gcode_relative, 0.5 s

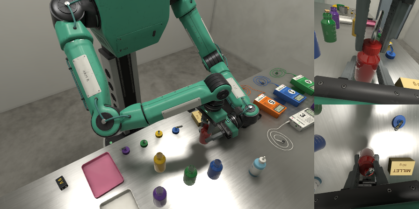R 556 16 91, 0 -1 -100, -99 15 0, 31. L 555 16 40, -30 -92 -25, -95 31 0, 43. Camera 834 -429 711, -57 42 -70, 61 79 -2

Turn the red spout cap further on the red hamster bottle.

T1 G91 G1 X0.7 Y-2.7 Z-0.2 A-0.7 B-0.2 C-2.3 S0.0
T2 G91 G1 X0.0 Y0.0 Z0.0 A0.0 B0.0 C0.0 S33.1
